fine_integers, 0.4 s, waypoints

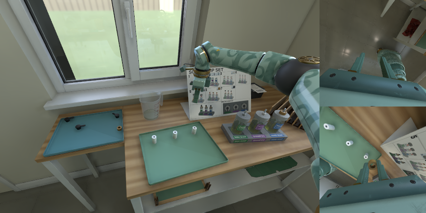R 584 -417 195, 0 0 -100, 72 -69 0, 23. L 401 402 227, 0 1 -100, -1 -100 -1, 46. Base. Head -24 37. Camera 167 -37 553, 73 -33 -60, -41 -91 0
58409,-41685,19516,-28896,-12263,-8,2321,40119,40206,22690,-31350,88,-54,4587,0,0,0,-4210,6477

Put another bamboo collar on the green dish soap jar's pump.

58431,-41595,19551,-28913,-12274,18,14,40134,40285,22663,-31365,85,-73,4587,-4877,-3853,-1432,-4196,6476
